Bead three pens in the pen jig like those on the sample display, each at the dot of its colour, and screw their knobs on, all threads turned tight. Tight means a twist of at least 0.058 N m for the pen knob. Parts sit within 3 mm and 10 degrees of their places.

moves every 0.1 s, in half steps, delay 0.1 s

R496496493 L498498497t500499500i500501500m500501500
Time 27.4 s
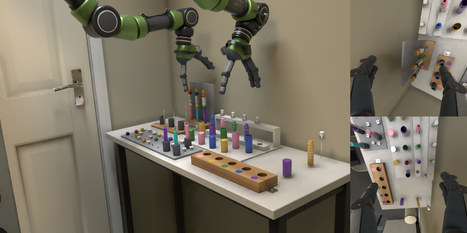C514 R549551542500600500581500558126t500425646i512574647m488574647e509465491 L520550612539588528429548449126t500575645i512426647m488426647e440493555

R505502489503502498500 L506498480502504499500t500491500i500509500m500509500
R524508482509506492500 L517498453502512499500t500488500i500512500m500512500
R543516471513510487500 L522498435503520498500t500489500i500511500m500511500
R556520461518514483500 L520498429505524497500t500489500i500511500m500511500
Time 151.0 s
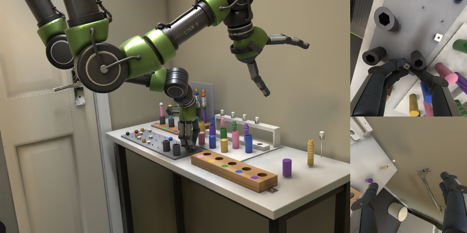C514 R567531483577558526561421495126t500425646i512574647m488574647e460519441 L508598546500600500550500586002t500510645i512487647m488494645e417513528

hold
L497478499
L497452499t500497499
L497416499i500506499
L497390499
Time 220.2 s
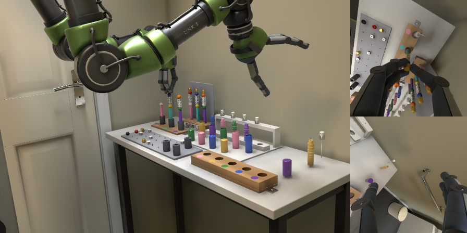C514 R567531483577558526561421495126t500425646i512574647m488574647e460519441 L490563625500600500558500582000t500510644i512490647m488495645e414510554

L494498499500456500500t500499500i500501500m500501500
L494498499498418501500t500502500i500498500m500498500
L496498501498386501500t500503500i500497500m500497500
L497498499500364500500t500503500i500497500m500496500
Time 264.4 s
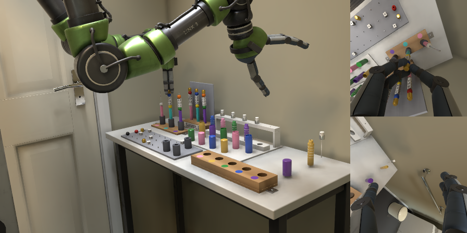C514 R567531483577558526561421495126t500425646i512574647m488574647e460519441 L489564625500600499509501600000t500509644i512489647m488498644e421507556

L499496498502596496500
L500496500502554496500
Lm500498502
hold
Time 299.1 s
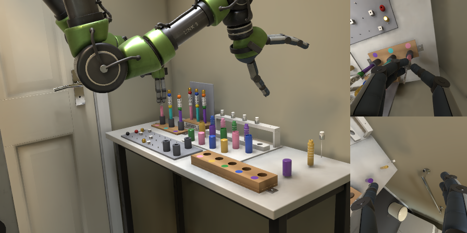C514 R567531483577558526561421495126t500425646i512574647m488574647e460519441 L479575640502600492477508597007t500513646i512491647m488487648e422501566

Lm500498499
hold
hold
L499496498
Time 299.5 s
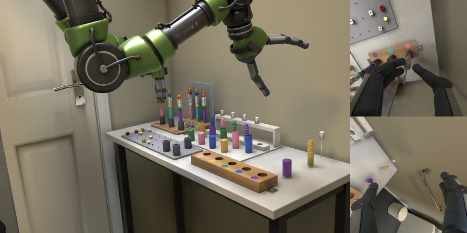C514 R567531483577558526561421495126t500425646i512574647m488574647e460519441 L479575640502600492477508597016t500517646i512485647m488484647e422501566

L499480498
L498456497
L498422494
L496402483500502500500
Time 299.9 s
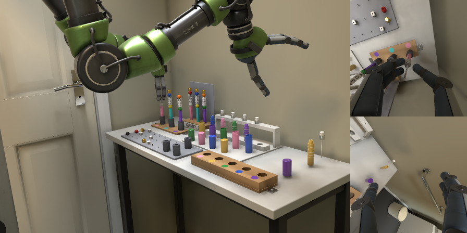C514 R567531483577558526561421495126t500425646i512574647m488574647e460519441 L479571640502600492477508597016t500517646i512484647m488484647e422502566

L492412448500508500500
L486440409502516499500
L482470378503522501500
L479488363503526501500
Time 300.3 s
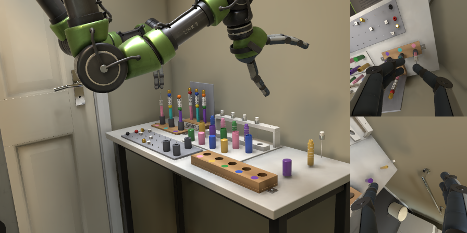C514 R567531483577558526561421495126t500425646i512574647m488574647e460519441 L477558629502600493483507598016t500517646i512484647m488484647e415509556

L479500358503530501500
L480512360503532501500
L480526365503532501500
L481542369504532499500
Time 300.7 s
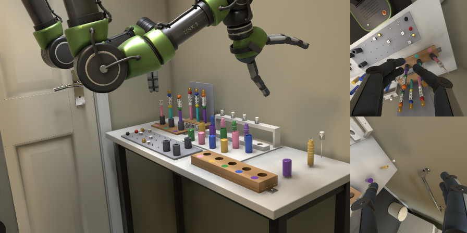C514 R567531483577558526561421495126t500425646i512574647m488574647e460519441 L475559609501600495498505600016t500517646i512484647m488484647e407515545

L482562378504534499500
L483578387504534499500
L484590396503532501500
L484598403503530501500
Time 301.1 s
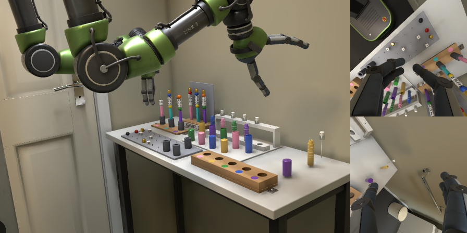C514 R567531483577558526561421495126t500425646i512574647m488574647e460519441 L472571587500600498519502598016t500517646i512484647m488484647e392519531

L486600409502528499500
L486594416502524499500
L488576431502518499500
L490554449502512499500
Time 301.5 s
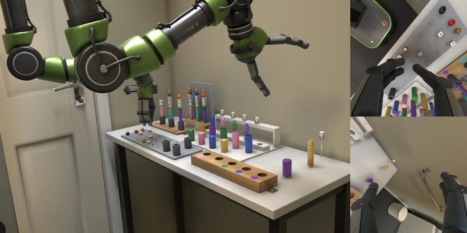C514 R567531483577558526561421495126t500425646i512574647m488574647e460518441 L470586573500600500533500595016t500517646i512484647m488484647e384519527

L494534468
L496518483
L497508492
hold
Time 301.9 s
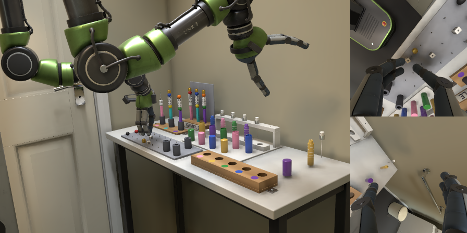C514 R567531483577558526561421495126t500425646i512574647m488574647e460518441 L469591569500600500535500594016t500517646i512484647m488484647e382519526

hold
hold
L500510500500510500500
L501522502500518500500
L499536503500522500500
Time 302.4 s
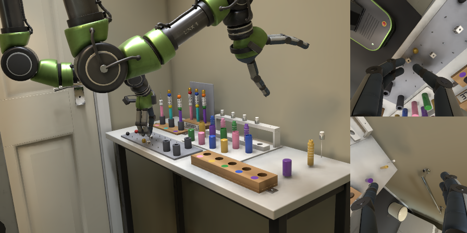C514 R567531483577558526561421495126t500425646i512574647m488574647e460518441 L469592569500600500539500592016t500517646i512484647m488484647e382519526

L499540503499520498500
L499536503
L498528501
L500516500
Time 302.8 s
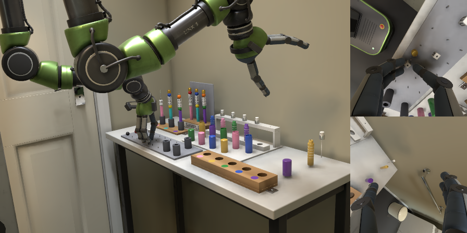C514 R567531483577558526561421495126t500425646i512574647m488574647e460518441 L469598570500600500547500588016t500517646i512484647m488484647e382519526

L499508498
hold
hold
L497500499
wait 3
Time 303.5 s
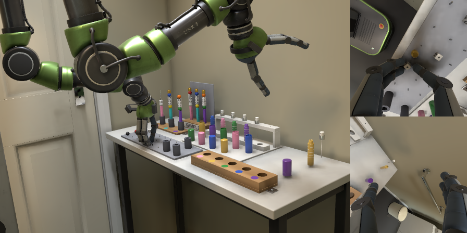C514 R567531483577558526561421495126t500425646i512574647m488574647e460518441 L470599569500600500547500588016t500517646i512484647m488484647e383519526

L497500502
hold
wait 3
Lt500495500i500505500m500506500
hold
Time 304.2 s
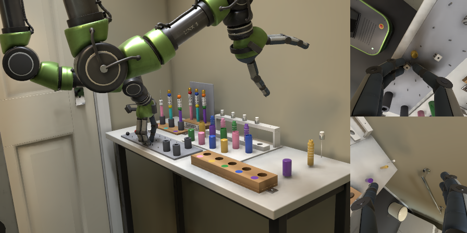C514 R567531483577558526561421495126t500425646i512574647m488574647e460518441 L469599570500600500547500588015t500517646i512485647m488484647e383519526

Lt500495500i500505500
Lt500494500i500506500m500506500
Lt500494500i500505500m500506500
Lt500498499i500501499m500502499
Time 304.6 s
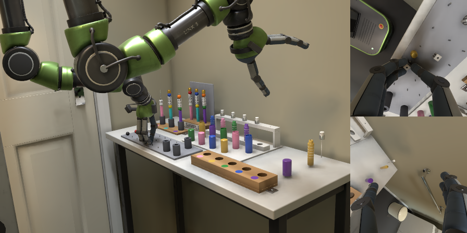C514 R567531483577558526561421495126t500425646i512574647m488574647e460518441 L469599570501600500547500588006t500513646i512490647m488490647e383519526

Lt500495497i500503498m500503498
Lt500494497m500503498
Li500504498m500504498
hold
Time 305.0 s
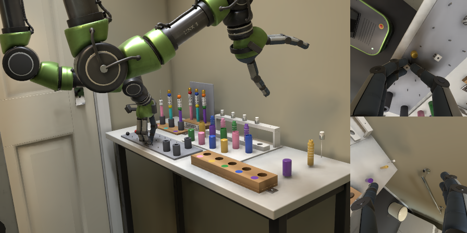C514 R567531483577558526561421495126t500425646i512574647m488574647e460519441 L469599570500600500547500588005t500512646i512490647m488490647e383519526

Li500504499
L499498498
L499496498
L499492498
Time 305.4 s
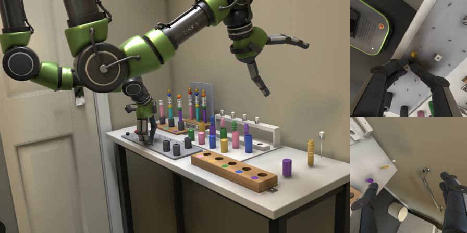C514 R567531483577558526561421495126t500425646i512574647m488574647e460519441 L469599570500600500547500588004t500512646i512490647m488490647e383519526

hold
hold
hold
hold
L499476503
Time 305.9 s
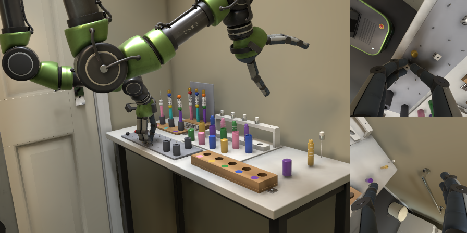C514 R567531483577558526561421495126t500425646i512574647m488574647e460518441 L469599570500600500547500588004t500512646i512490647m488490647e382519526

L500452507500498500500
L502416521500496500500
L502392532500492500500
L504372546498488501500
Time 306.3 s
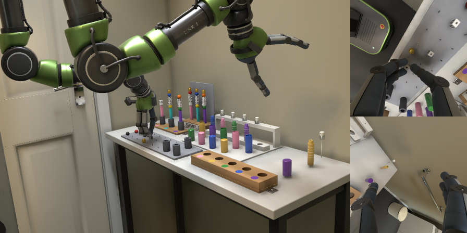C514 R567531483577558526561421495126t500425646i512574647m488574647e460518441 L470590571500600500546500589004t500512646i512490647m488490647e382519526

L505366552498484501500
L507370565498482501500
L509380580498482501500
L512404602497480502500
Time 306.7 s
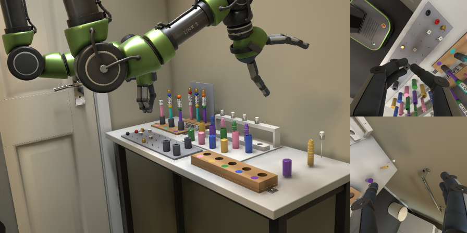C514 R567531483577558526561421495126t500425646i512574647m488574647e460518441 L471567582500600499537501593004t500512646i512490647m488490647e387519529

L515428622497480502500
L517458635498480501500
L518478644498480501500
L517492647499482503500
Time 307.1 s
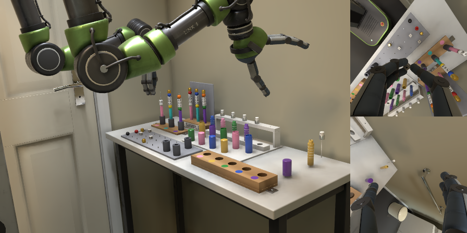C514 R567531483577558526561421495126t500425646i512574647m488574647e460519441 L474558603500600497526503597004t500512646i512490647m488490647e400517539

L517496647498482501500
L518498644500484500500
L517498635500486500500
L513498611500488500500
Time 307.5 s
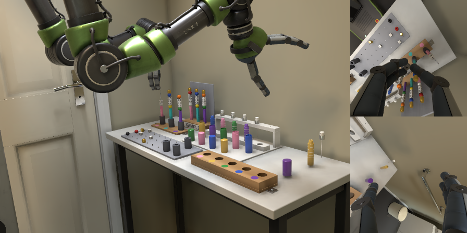C514 R567531483577558526561421495126t500425646i512574647m488574647e460519441 L477558627499600495517505598004t500512646i512490647m488490647e412511553

L509496580
L505496547
L502496525503498501500
hold
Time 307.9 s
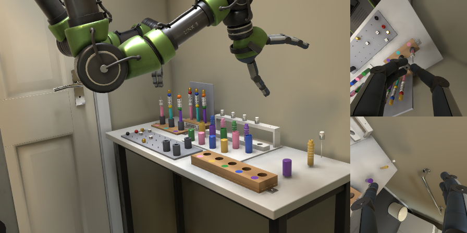C514 R567531483577558526561421495126t500425646i512574647m488574647e460519441 L479558637499600495513505599004t500512646i512490647m488490647e416506561

hold
hold
hold
hold
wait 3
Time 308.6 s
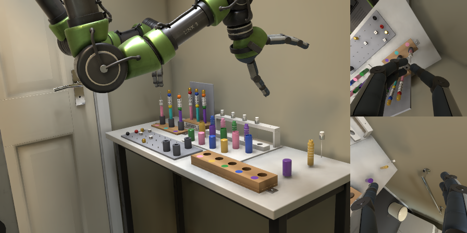C514 R567531483577558526561421495126t500425646i512574647m488574647e460519441 L479558638499600496513504599004t500512646i512490647m488490647e417506561

L499506503i500505498
L500514507498498501500
L499520510499498503500
L498522508499498503500
L499526506
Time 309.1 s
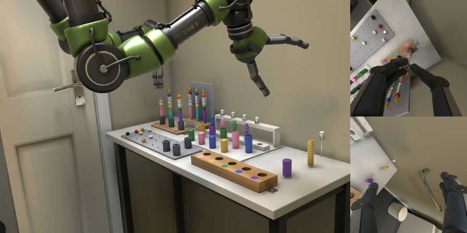C514 R567531483577558526561421495126t500425646i512574647m488574647e460519441 L479561639498600495512505599004t500512646i512490647m488490647e418505562

L499530503
L500538500
L499546498
L499546498
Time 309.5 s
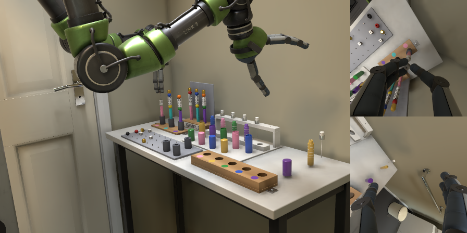C514 R567531483577558526561421495126t500425646i512574647m488574647e460519441 L479567640497600495512505599004t500512646i512490647m488490647e418505563

L499538498
L499524498
L499512498
hold
